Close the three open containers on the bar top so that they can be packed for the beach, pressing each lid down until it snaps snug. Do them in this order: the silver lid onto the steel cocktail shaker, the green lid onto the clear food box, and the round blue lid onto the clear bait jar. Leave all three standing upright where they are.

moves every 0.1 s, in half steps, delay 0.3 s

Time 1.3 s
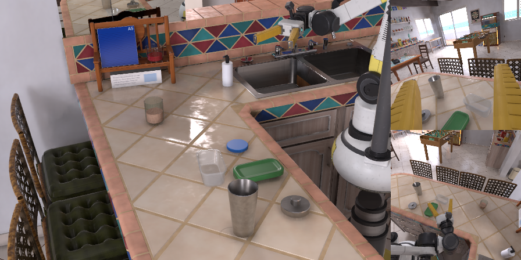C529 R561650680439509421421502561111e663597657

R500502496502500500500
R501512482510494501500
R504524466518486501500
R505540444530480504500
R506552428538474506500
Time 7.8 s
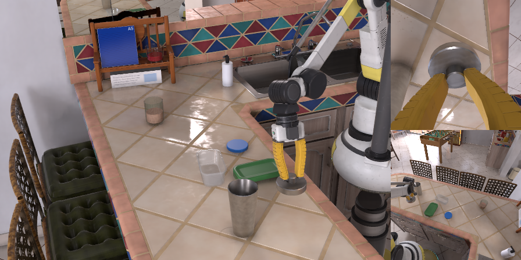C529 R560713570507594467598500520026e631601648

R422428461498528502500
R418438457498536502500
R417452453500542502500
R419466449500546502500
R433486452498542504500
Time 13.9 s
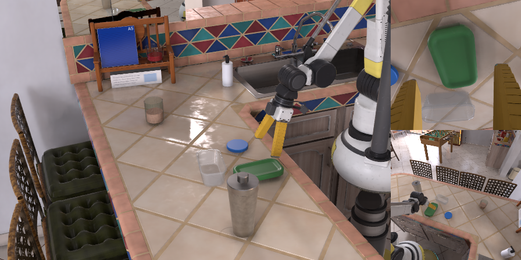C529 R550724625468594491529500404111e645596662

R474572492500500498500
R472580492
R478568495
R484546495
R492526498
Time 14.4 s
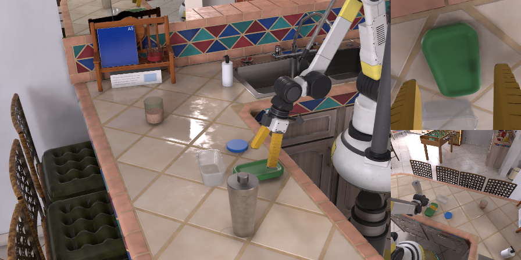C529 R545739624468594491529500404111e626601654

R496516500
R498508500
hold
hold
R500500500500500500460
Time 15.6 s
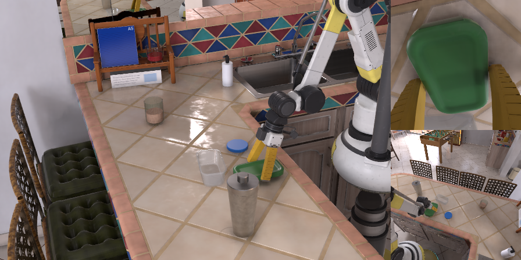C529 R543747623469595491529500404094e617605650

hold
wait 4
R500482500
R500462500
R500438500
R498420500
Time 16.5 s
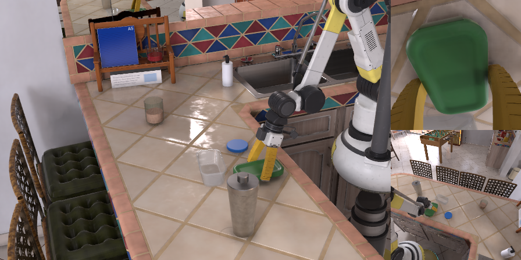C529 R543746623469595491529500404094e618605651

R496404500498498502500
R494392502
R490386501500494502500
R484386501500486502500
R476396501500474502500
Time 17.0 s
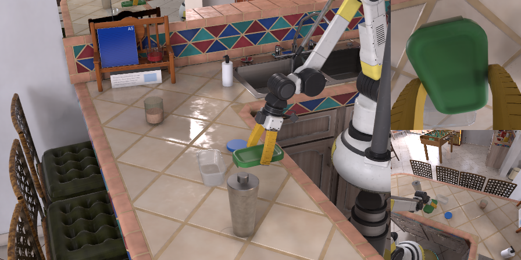C529 R542725623470595490530500404094e640597660

R468408502498464502500
R464438502498456502500
R464468502500454502500
R464488502500452502500
R466502502500452500500
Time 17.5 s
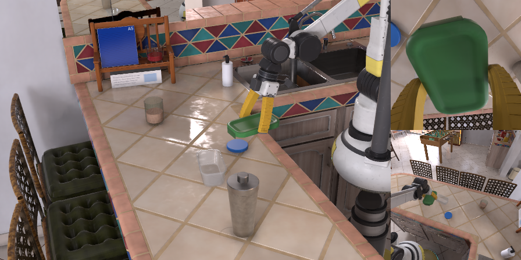C529 R536697623473595483550499414094e650596664

R466516502500452500500
R464524502500454500500
R464532502500454500500
R464536502500454500500
R462544502500452500500
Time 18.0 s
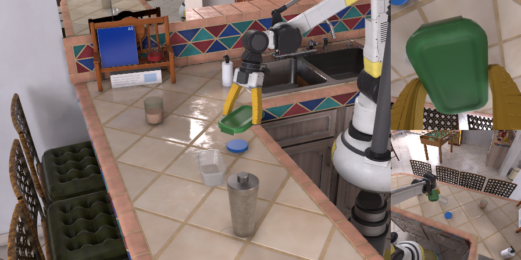C529 R527697623482595473584500445094e636598662

R460550504500452500500
R456558503500454500500
R452564503500454500500
R450562503500462500500
R452556503500472502500
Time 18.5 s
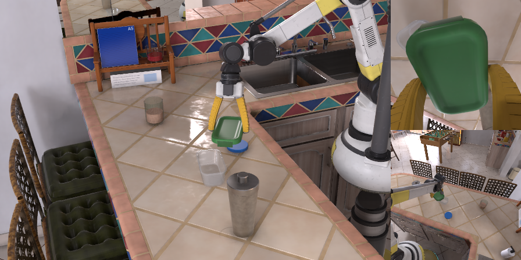C529 R516709624496594467599500487094e614605660

R460538504502484502500
R470522502
R484510501
hold
hold
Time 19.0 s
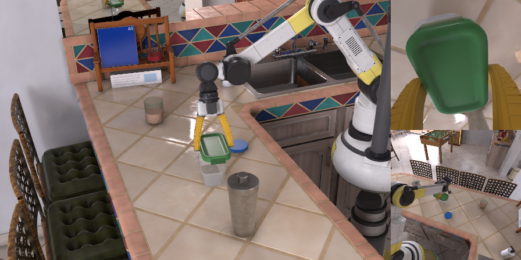C529 R504723624505594468599499515094e597616658

hold
R500504494510500501500
R503508488520500503500
R503514486526500504500
R502518492526500504500
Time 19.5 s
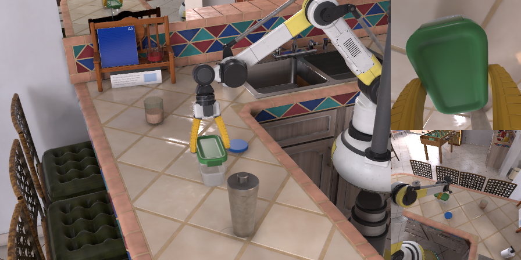C529 R502724624505595469599500514094e597617657

R500522496518500503500
R502524498
R502520500504500500500
R500514500
R498508504
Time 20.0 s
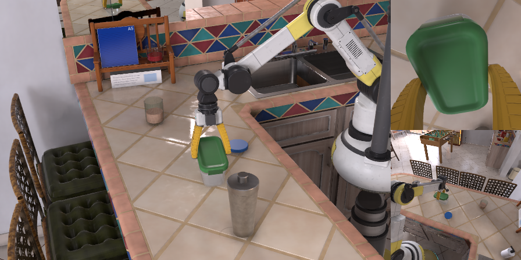C529 R503729622502599487599500514094e597618652

R497502512
R499500514
R499502510498500500500
R500504508496500500500
R500506508492500500500
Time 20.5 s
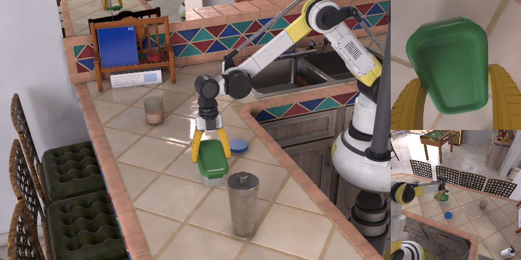C529 R503732624502599488599500514094e596618652

R500508506488500497500
R500510502486500497500
R498512502484500497500
R500514502482500499500
R500514502484500499500
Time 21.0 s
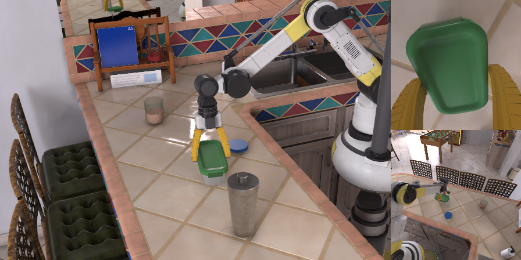C529 R503733625503598481599500514094e594619655

R500514502488500499500
R500512500494500498500
R498510500
R498512500
R498514500
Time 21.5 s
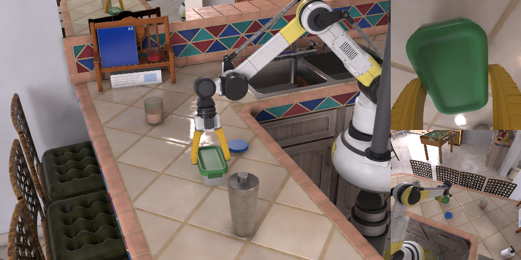C529 R503737626505595468599500514094e591622658

hold
hold
R498508500
R500502500500500502513
R500500500
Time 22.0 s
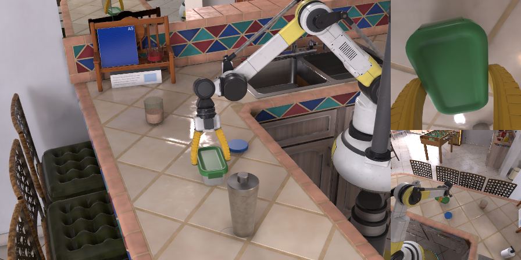C529 R503737626505595468599500514094e591622658

hold
hold
hold
hold
hold
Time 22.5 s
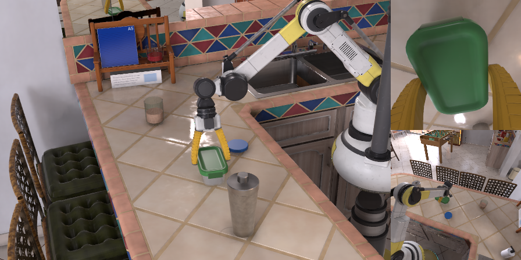C529 R503737626505595468599500514100e591621658

hold
R502482504
R505464510
R517456523502512498500
R526456534504526498500
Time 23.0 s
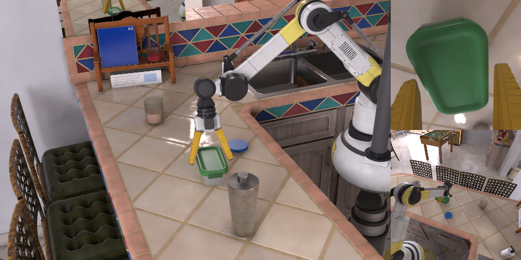C529 R503735626504595468599500514111e592621658

R534464542506542500500
R541472549508554500500
R545482555506560498500
R549488559506562500500
R550496563506560502500
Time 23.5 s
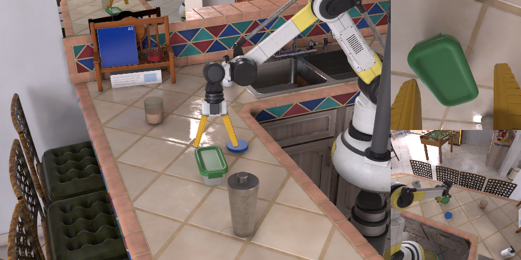C529 R510725636496596472599500485111e606610662

R554500563504560502500
R552506565502560502500
R548510563500560504500
R546514561500562506500
R543516557500560506500
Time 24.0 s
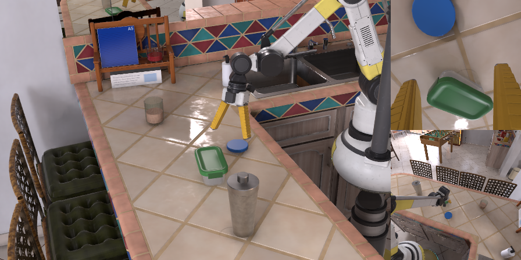C529 R525724655479596483570503428111e623601666

R535520548498558508500
R530522542495558510500
R518522529495554510500
R509518519496546508500
R501514510496534506500
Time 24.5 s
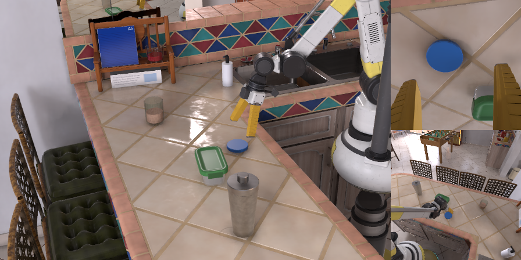C529 R535729669465593495520502402111e632598667

R500510504498522506500
R498504502500512504500
hold
R500500500
hold
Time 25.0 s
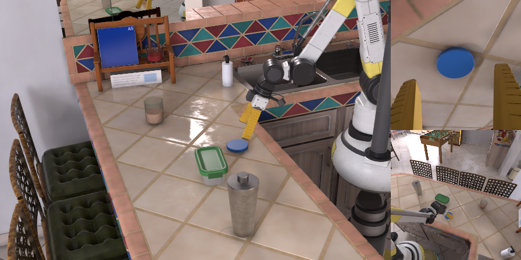C529 R535732671459591502496500400111e631599667

R498504500
R492518500
R484536499
R478550501
R476556501498500498500
R480548501
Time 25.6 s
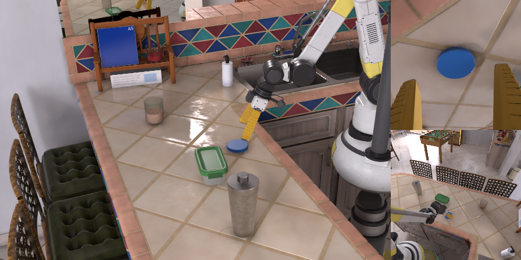C529 R534735671459591502496500400111e625601667

R484534501
R490520501
R496512500
R498506500
hold
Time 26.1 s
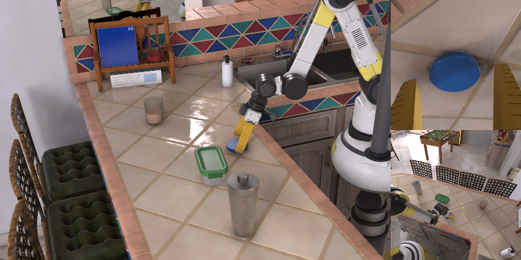C529 R528747671460591501496499400111e610607668

hold
R500500500500500500460
R500500500500500500460
R500500500500500500460
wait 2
R500500500500500500460
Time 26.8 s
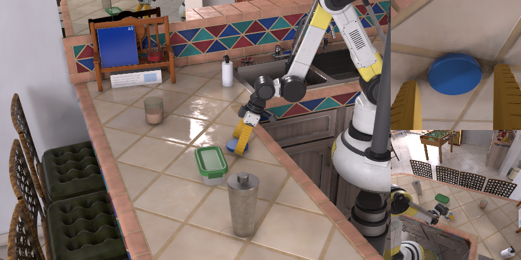C529 R528748671460592501496499400111e609608668

R500500500500500500460
R500500500500500500490
R500500500500500500490
R500500500500500500490
hold
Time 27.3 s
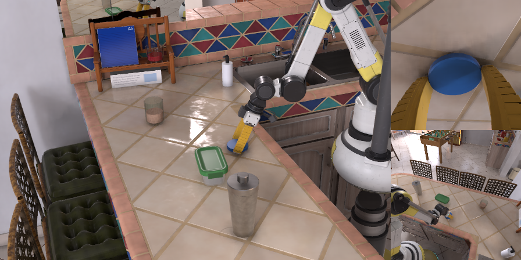C529 R528748671460592501496499400079e609608668

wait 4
R492484506
R481468515
R464460530
R443454543502504502500
R422452557502506502500
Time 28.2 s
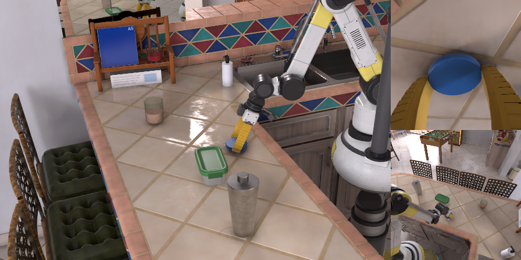C529 R526745672461592501496499400079e612606668

R414452565500508502500
R408454571500510502500
R408458573502510504500
R406460573502510504500
R403462574502510502500
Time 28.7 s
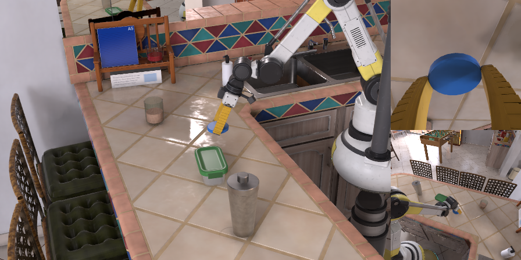C529 R505732688461592503490499400079e611607673

R404464572502510502500
R406466571502510504500
R403464574502512504500
R403468574502510504500
R401470574502510504500
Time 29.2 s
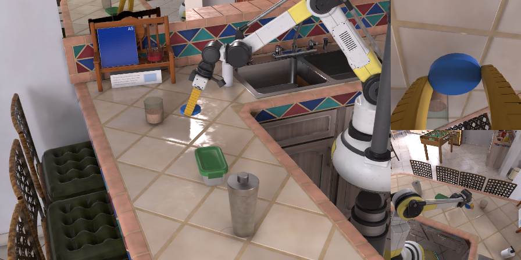C529 R479721707462592507481499402079e599616680

R406474573502510504500
R414478565502510504500
R427484554502508504500
R445492541
R462500528
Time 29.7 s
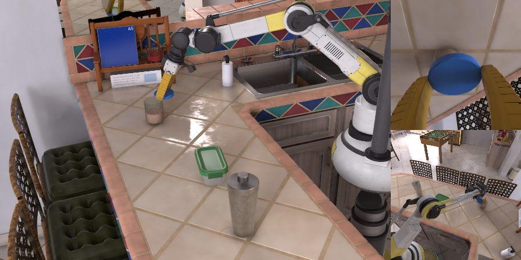C529 R453713726463592510472499404079e582635688

R481502513
hold
R500500498
hold
hold
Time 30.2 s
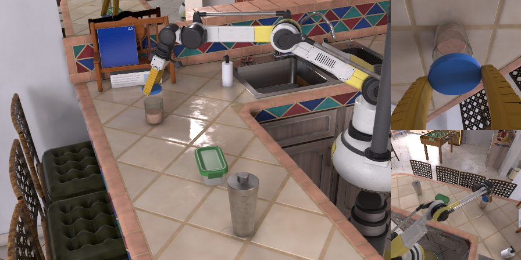C529 R445712733461592511470500404079e576648691

hold
R502520500498502500500
R502538502
R500542502498500500500
R500536500
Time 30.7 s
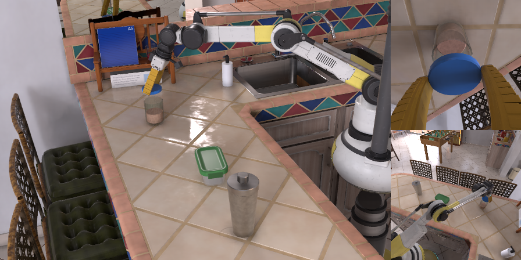C529 R445714733461592511470499405079e575648691

R502526500
R502518500
R500512500
R500510500
R500508500
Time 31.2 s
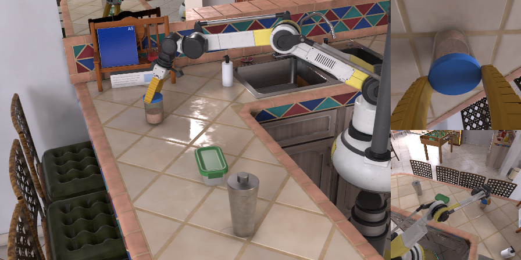C529 R445722733461592511470498405079e575649692

R500512502
R498514502
R498516502
hold
hold
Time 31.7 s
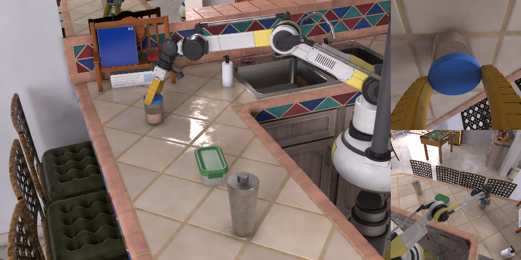C529 R445724733461592510470498405079e575650692

R498508500
R500502500500500498523
hold
R500502500
hold
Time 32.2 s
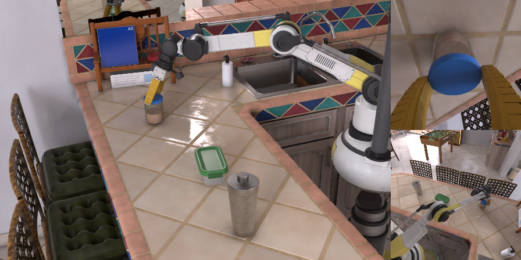C529 R445723733462592510470498405079e575650692

hold
hold
hold
hold
R500484500500500500505
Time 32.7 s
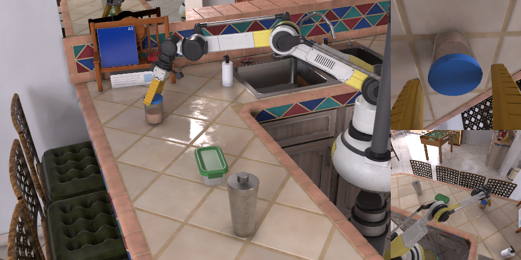C529 R445724733462592510470498405103e574650692

R502468500500500500508
R508452496
R516440495
R522430493
R528426494
R529434492
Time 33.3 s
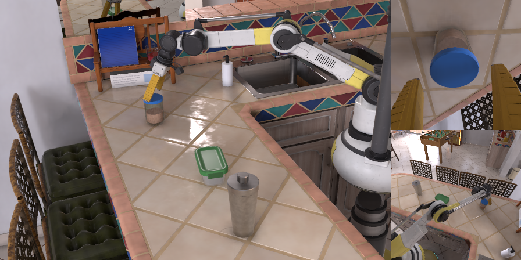C529 R447714732462592510470498405111e577645691

R525444491
R518460493
R512476497
R506488498
R502496500
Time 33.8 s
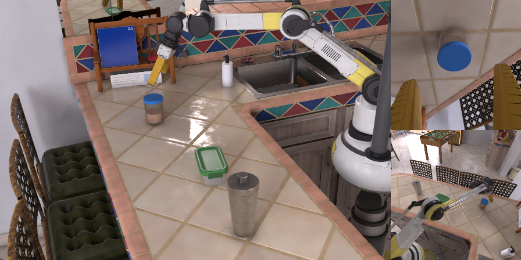C529 R453698731462592511470498405111e584633689

hold
hold
hold
hold
hold
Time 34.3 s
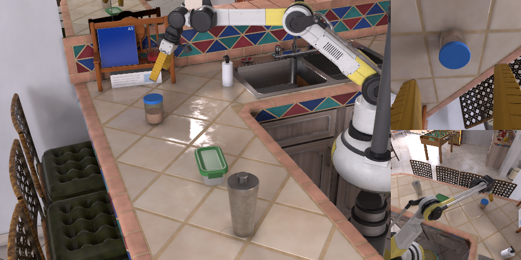C529 R454696730462592510470498405111e585632689

hold
hold
hold
hold
hold
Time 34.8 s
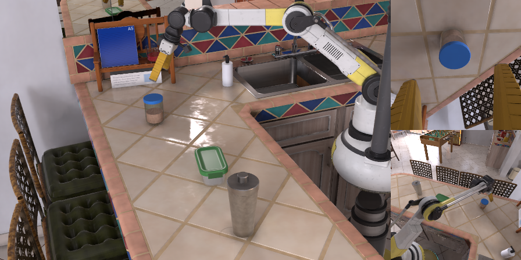C529 R454696730462592510470498405111e585632689

done
